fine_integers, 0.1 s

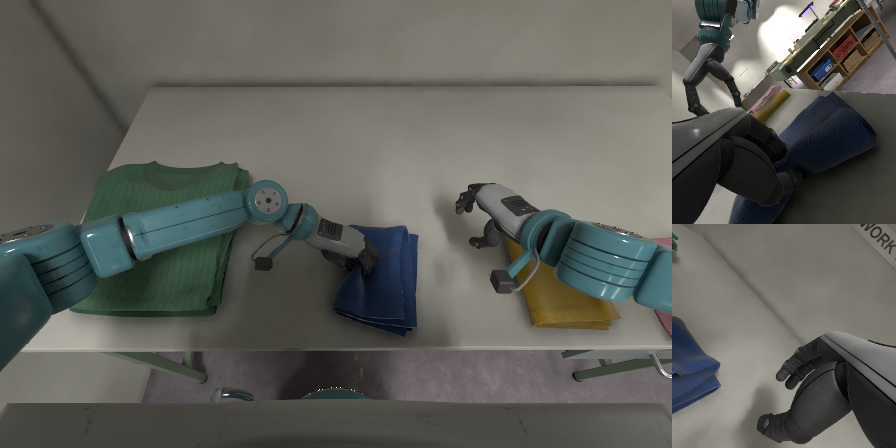R 422 -232 920, 26 6 -96, 94 20 27, 44, tips 15 18 124, 21 76 125, 4 77 125. L 387 -40 821, -6 -33 -94, 16 93 -33, 6, tips 18 -39 122, 21 -60 124, 5 -60 124. Base. Head 0 57. Camera 129 0 1375, 54 0 -84, 0 -100 0
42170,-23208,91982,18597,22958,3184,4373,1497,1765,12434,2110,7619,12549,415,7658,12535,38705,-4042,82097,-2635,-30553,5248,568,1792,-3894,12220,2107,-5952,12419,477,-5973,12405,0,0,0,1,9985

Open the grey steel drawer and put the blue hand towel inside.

42189,-23221,91971,18599,22959,3184,4399,1510,1740,12435,2107,7624,12546,418,7663,12530,38644,-4026,81823,-2650,-30552,5187,0,1900,-6327,11090,1996,-4035,11630,464,-5176,12062,-4,-8,0,1,9980
